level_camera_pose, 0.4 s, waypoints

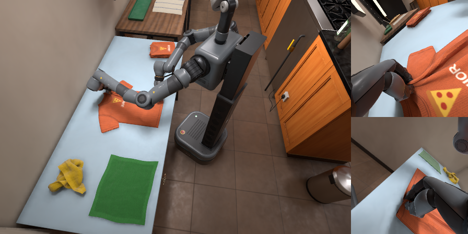R -78 1024 815, 0 100 0, -12 0 -99, 0, tips 17 43 121, 25 59 124, 6 60 124, -13 55 121. L -441 1024 863, 0 100 0, -12 0 -99, 2, tips 18 -42 121, 25 -59 124, 6 -60 124, -13 -56 121. Base. Camera 1841, 2 84 54, 100 -2 0
R481756454500600500488500401000t500500500i500500500m500500500r500500500 L390756466500600500488500401002t500500500i500500500m500500500r500500500 B500500500

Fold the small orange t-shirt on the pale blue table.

R481755454500600500488500401000t503519491i499485494m500492497 L390754466500600500488500401000t502481492i499515494m500508497
